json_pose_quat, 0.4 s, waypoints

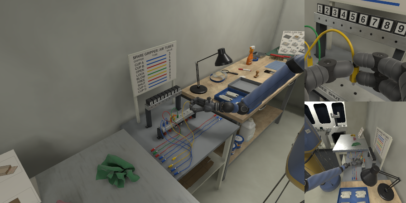R 820 -257 170, 92 38 -12, 39 -91 12, 1, tips 0 -14 159, 15 6 161, -15 12 161. Base. Camera 176 684 941, 63 -55 -54, -69 -72 -7
{"arm": {"position": [0.820, -0.257, 0.170], "rotation": [0.087, -0.723, -0.190, -0.658], "gripper": 0.001, "thumb": [0.000, -0.014, 0.159], "index": [0.015, 0.006, 0.161], "middle": [-0.015, 0.012, 0.161]}, "base": [0.000, 0.000, 0.000]}

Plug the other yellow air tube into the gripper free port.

{"arm": {"position": [0.848, -0.203, 0.140], "rotation": [0.116, -0.704, -0.123, -0.690], "gripper": 0.000, "thumb": [0.000, -0.001, 0.151], "index": [0.015, -0.005, 0.154], "middle": [-0.015, 0.000, 0.154]}}
